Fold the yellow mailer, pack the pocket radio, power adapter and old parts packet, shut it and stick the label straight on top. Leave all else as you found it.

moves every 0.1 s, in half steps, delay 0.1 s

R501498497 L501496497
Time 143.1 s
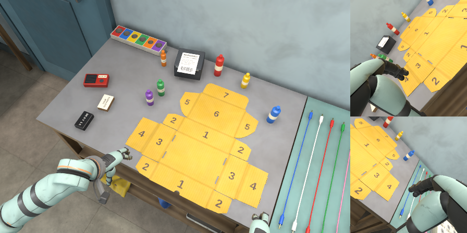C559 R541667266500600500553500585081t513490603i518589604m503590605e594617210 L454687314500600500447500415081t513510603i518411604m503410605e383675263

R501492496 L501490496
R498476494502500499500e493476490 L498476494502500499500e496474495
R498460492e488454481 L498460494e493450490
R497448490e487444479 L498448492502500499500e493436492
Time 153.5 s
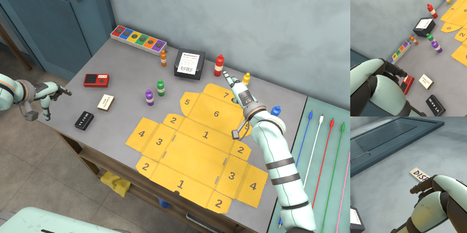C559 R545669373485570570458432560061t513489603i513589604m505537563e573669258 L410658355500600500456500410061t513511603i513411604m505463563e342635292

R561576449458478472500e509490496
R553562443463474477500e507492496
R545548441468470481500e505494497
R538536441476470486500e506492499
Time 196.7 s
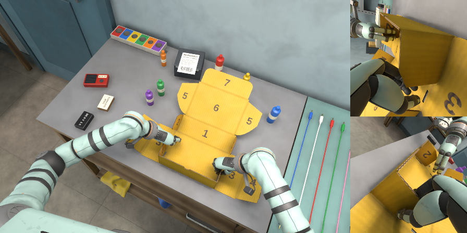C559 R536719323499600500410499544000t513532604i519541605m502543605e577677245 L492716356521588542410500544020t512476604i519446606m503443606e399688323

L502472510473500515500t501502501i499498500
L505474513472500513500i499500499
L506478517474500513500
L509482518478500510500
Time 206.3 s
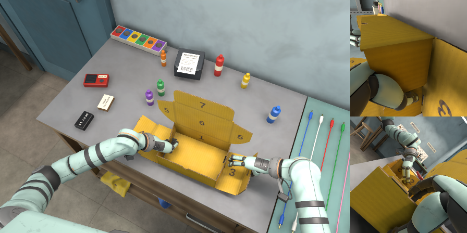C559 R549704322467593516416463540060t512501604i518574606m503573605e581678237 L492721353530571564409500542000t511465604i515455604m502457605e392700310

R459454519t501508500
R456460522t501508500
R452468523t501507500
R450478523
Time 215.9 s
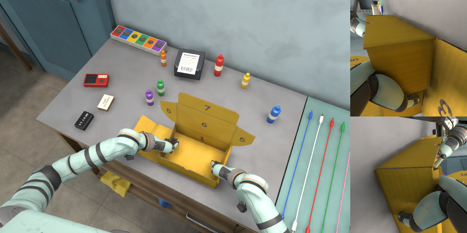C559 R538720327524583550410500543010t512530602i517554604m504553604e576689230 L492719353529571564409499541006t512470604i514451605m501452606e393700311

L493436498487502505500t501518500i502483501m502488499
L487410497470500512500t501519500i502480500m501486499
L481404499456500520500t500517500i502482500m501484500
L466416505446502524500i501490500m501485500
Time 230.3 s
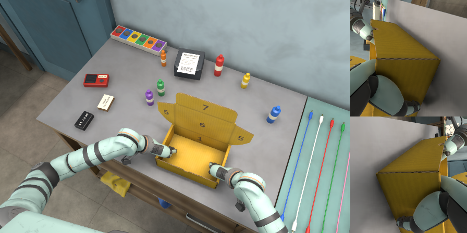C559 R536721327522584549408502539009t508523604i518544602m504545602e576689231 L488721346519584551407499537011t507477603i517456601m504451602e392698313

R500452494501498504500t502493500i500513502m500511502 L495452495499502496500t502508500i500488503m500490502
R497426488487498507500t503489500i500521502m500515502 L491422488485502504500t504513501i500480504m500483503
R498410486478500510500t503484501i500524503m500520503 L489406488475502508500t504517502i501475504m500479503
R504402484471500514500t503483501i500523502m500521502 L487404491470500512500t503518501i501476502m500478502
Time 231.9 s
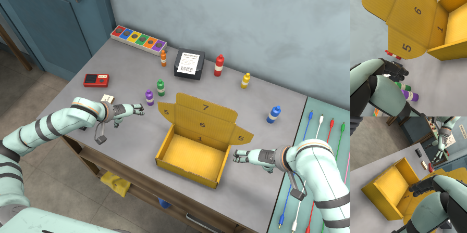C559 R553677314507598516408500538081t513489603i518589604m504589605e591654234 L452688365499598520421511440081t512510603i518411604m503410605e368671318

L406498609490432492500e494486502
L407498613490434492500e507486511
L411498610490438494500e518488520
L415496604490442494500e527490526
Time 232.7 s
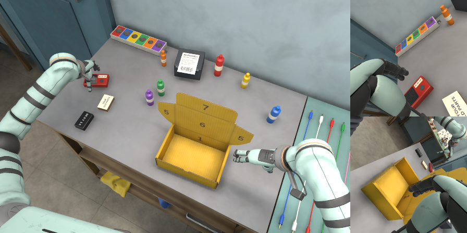C559 R553677314507598516408500538081t513489603i518589604m504589605e591654233 L416688408500600502495502400081t512510603i518411604m503410605e374665326

L483498523500488500500
hold
hold
hold
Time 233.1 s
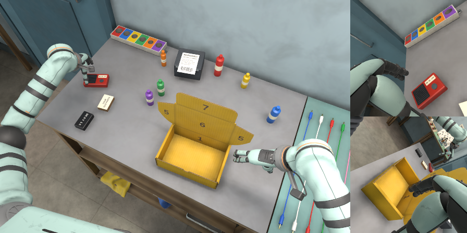C559 R553677314507598516408500538081t513489603i518589604m504589605e591654233 L413688413501600501503501400081t512510603i518411604m503410605e376665327

hold
hold
hold
R503500495 L499496498
hold
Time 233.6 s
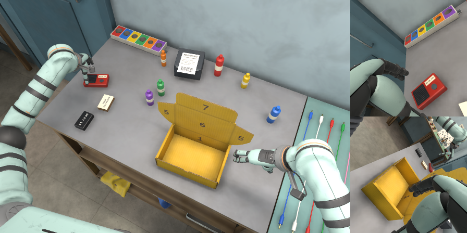C559 R553677314507599516408500538081t513489603i518589604m504589605e591654233 L413688413501600501503501400081t512510603i518411604m503410605e376665327

hold
hold
hold
B500507500
B499519500
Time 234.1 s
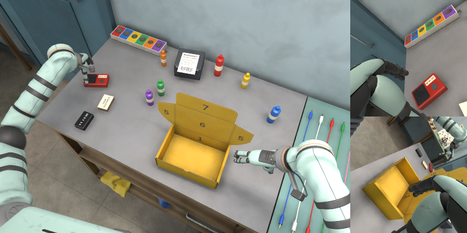C559 R553678314507598516408500538081t513489603i518589604m504589605e590654234 L413688413500600501503501400081t512510603i518411604m503410605e375665328

R492496500500500500500 B498527500
B498524500
B499513500
hold
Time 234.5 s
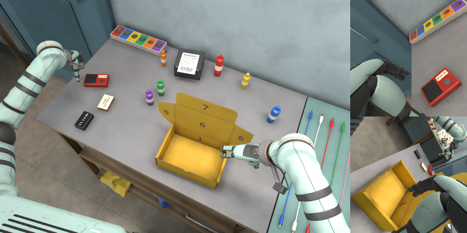C559 R541677319508598516408501538081t513489603i518589604m504589605e581654237 L401689418502600501503500400081t512510603i518411604m503410605e367665331

hold
hold
hold
R488494503
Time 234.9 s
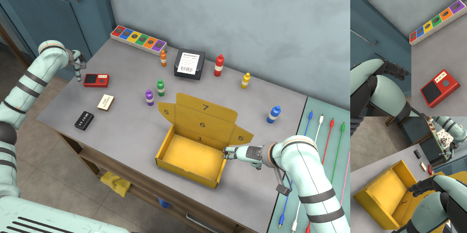C559 R545678317506599516408499538081t513489603i518589604m504589605e582654237 L405688416500600501503501400081t512510603i518411604m503410605e367665331

hold
hold
hold
hold
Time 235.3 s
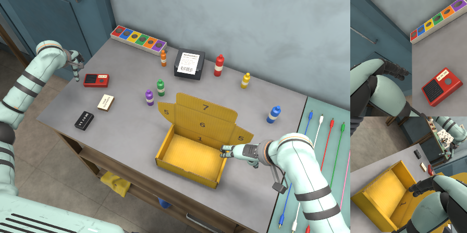C559 R544678318507599516408500538081t513489603i518589604m504589605e581654237 L403688417501600501503501400081t512510603i518411604m503410605e367665331

hold
hold
hold
L505518511
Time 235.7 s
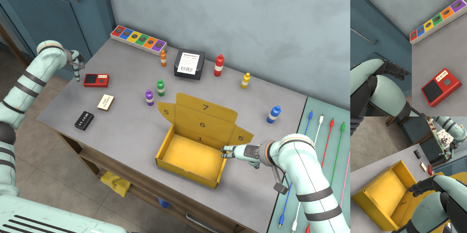C559 R544678318507599516408500538081t513489603i518589604m504589605e582654237 L404688417501600501503501400081t512510603i518411604m503410605e367665331

L512542524
L520566538
L525578547501500502500
L521572542
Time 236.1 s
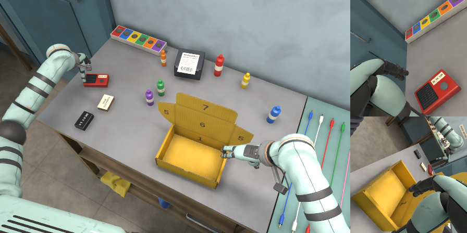C559 R544678318507599516408500538081t513489603i518589604m504589605e581654237 L407702425500600500503500400081t512510603i518411604m503410605e377668334

L516554529501502502500
L508526514
L502504501
hold
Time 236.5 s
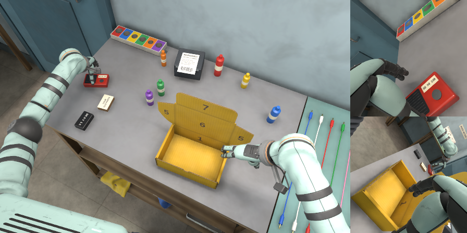C559 R544678318507599516408500538081t513489603i518589604m504589605e582654237 L410710429499600500502500400081t512510603i518411604m503410605e384669336

L499496496
hold
hold
hold
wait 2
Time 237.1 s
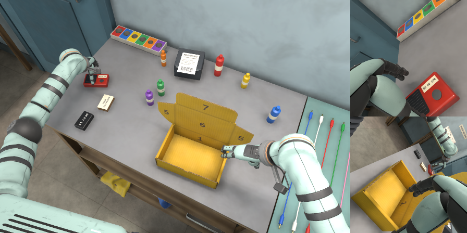C559 R544678318507599516408500538081t513489603i518589604m504589605e582654237 L410710429499600500502500400081t512510603i518411604m503410605e383669336

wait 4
L495528503499500498500t500491501i500508501m500505500
L492556508t500485501i500513501m500511500
L495552505t500485501i500514501m500511500
L498534499t500488500i500512500m500511500
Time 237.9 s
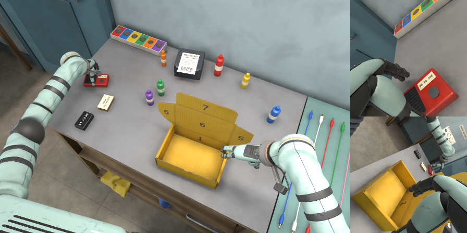C559 R544678318507599516408500538081t513489603i518589604m504589605e582654237 L409718431500600500502500400069t512500604i518421605m503417605e387671337

L499518496t501500500i500511500m500512500
Lt500502500i500499500m500512500
L499500496500502500500t500489500i500503500m500499500
L499498496t501477499i500506500m500497500
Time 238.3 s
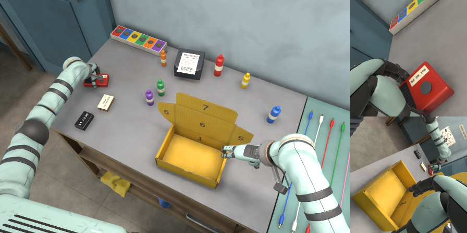C559 R544678318507599516408500538081t513489603i518589604m504589605e582654237 L408721431500600500502500400060t513500604i518427606m503428606e388672336

L499484496t501470497i500513499m500500499
L501468496t501476497m500505499
L504448493t501479497i499517499m500508499
L509432485
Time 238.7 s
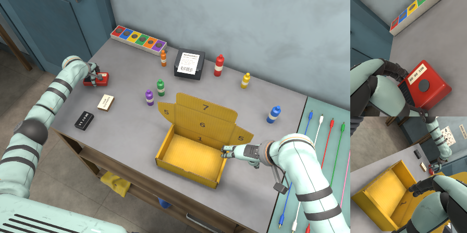C559 R544678318507599516408500538081t513489603i518589604m504589605e582654237 L409718431500600500501500400057t512493605i518424605m503423605e385671336

L513428478
L517434471
L523450463500504500500
L527462454500510500500
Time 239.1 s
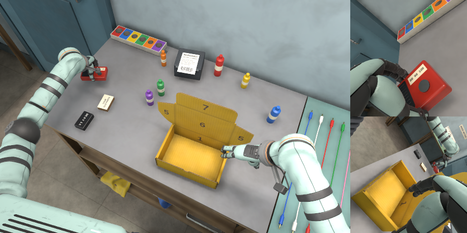C559 R544678318507599516408500538081t513489603i518589604m504589605e582654237 L412704426500600500501500400057t512494604i517425605m503424605e380670335

L534470440500520500500e465506484
L541472425499530498500
L547472411498538499500
L553474402498544499500
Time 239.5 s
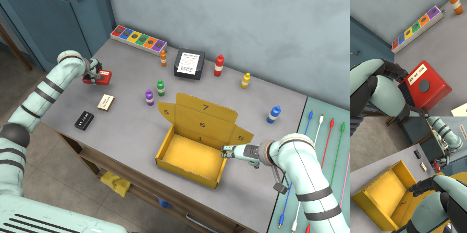C559 R544678318507599516408500538081t513489603i518589604m504589605e582654237 L420698412500600501483501401057t512494604i517425605m503424605e371671330

L559476394500550500500
L565478390500556500500
L570480387498560499500
L574482388496560499500
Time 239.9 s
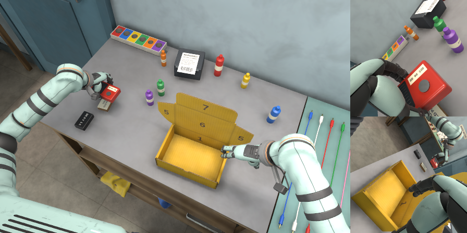C559 R544678318507599516408500538081t513489603i518589604m504589605e582654237 L433694390500600501447501415057t512494604i517425605m503424605e364672326

L577484391498560499500
L580486395498562499500e525512510
L584486402498560499500e541516516
L587488412500556500500e555514523
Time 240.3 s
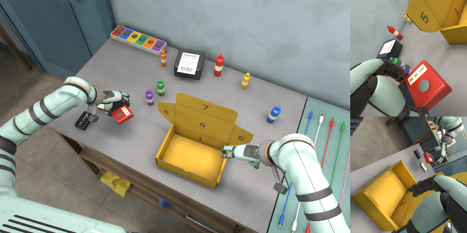C559 R544678318507599516408500538081t513489603i518589604m504589605e581654237 L450691367500600500416500446057t512494604i517425605m503424605e368674328

L590490425500550500500e567512526
L593492437498546499500e577512528
L598496448498544499500e591512526
L608500454499542498500e605512522
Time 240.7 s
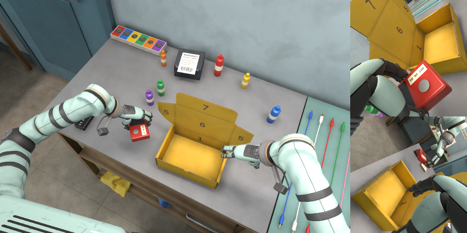C559 R544678318507599516408500538081t513489603i518589604m504589605e581654237 L470690352500600500402500480057t512494604i517425605m503424605e385676333

L618500455499540498500e618508517
L627502455499542498500e628504508
L627506457499540498500e629498498
L623508458501538498500e625494486
